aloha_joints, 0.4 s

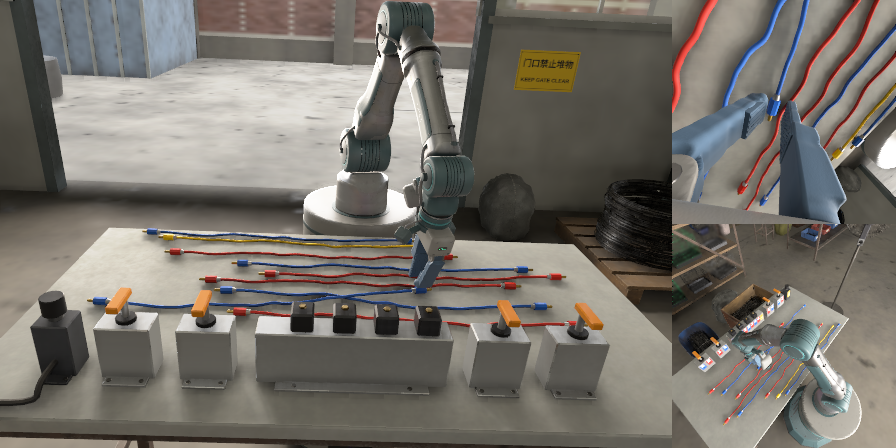R joints -12 29 105 0 62 -91, 483 96 849, -27 -7 -96, -94 -22 28, 22. Torso joints 62. Base. Camera 1417 -108 1369, -91 2 -40, 1 100 4
[-0.213, 0.511, 1.833, -0.008, 1.075, -1.585, 0.24, 0.062, 0.000, 0.000, 0.000]

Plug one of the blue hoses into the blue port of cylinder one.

[-0.207, 0.521, 1.853, -0.003, 1.045, -1.570, 0.24, 0.062, 0.000, 0.000, 0.000]
